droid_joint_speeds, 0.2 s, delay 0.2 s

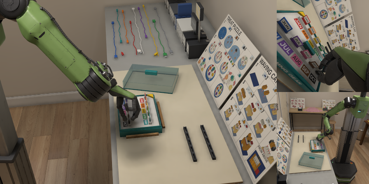R joints -32 43 109 -104 86, 154 -479 889, -50 -11 -86, 16 -99 3, 15, tips 15 32 125, 24 62 125, 6 62 125, -10 40 66. Torso joints 852. Base. Camera -1006 -649 1789, 83 9 -55, 7 -100 -5

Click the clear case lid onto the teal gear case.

[-0.33, 0.42, 0.36, 0.38, 0.16, 0.70, 0.000, 0.000, 0.000, 0.000, 0.000, 0.000, 0.000, 0.000, 0.000, 0.000, 0.000, 0.000, 0.000, 0.000, 0.000, 0.00]
